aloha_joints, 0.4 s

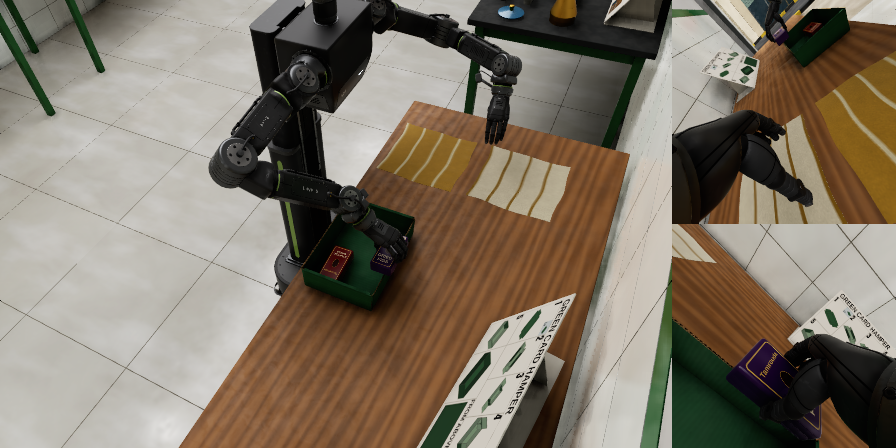R joints 51 94 -87 125 16 -32 75, 414 -376 919, 15 0 -99, 99 3 15, 54, tips 13 3 105, 17 70 105, 3 70 105, -11 70 102, -23 71 92. L joints 45 47 -49 93 89 -70 -50, 507 183 929, 0 0 -100, -18 98 0, 77, tips 13 6 105, 18 -84 106, 4 -84 106, -11 -85 102, -23 -84 88. Torso joints 780. Base. Camera 770 -1213 2075, -35 56 -75, 89 46 -7
[0.785, 0.825, -0.863, 1.616, 1.550, -1.215, -0.872, 0.96, 0.013, 0.006, 0.105, 0.018, -0.084, 0.106, 0.004, -0.084, 0.106, -0.011, -0.085, 0.102, -0.023, -0.084, 0.088, 0.882, 1.637, -1.512, 2.190, 0.278, -0.554, 1.314, 0.67, 0.013, 0.003, 0.105, 0.017, 0.070, 0.105, 0.003, 0.070, 0.105, -0.011, 0.070, 0.102, -0.023, 0.071, 0.092, 0.780, 0.000, 0.000, 0.000]

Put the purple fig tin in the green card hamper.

[0.786, 0.823, -0.863, 1.614, 1.549, -1.215, -0.873, 0.96, 0.013, 0.006, 0.105, 0.018, -0.084, 0.106, 0.004, -0.084, 0.106, -0.011, -0.085, 0.102, -0.023, -0.084, 0.088, 0.901, 1.766, -1.720, 2.182, -0.086, -0.403, 1.596, 0.49, 0.014, 0.043, 0.097, 0.018, 0.048, 0.101, 0.003, 0.058, 0.103, -0.010, 0.066, 0.102, -0.023, 0.069, 0.092, 0.780, 0.000, 0.000, 0.000]
